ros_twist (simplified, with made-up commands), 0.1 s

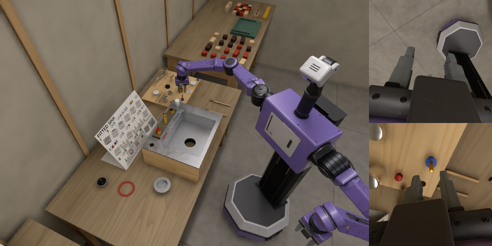R 290 -771 125, 0 0 -100, -94 34 0, 31. L 340 398 327, 0 0 -100, 0 -100 0, 51. Base. Camera 884 439 1323, -30 -58 -76, -89 45 0

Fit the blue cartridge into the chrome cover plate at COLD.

right_twist: {linear: {x: 0.000, y: 0.000, z: 0.000}, angular: {x: 0.00, y: 0.00, z: 0.00}}
right_gripper: {position: 0.031}
left_twist: {linear: {x: 0.000, y: 0.000, z: 0.000}, angular: {x: 0.00, y: 0.00, z: 0.00}}
left_gripper: {position: 0.051}
cmd_vel: {linear: {x: 0.000, y: 0.000}, angular: {z: 0.00}}
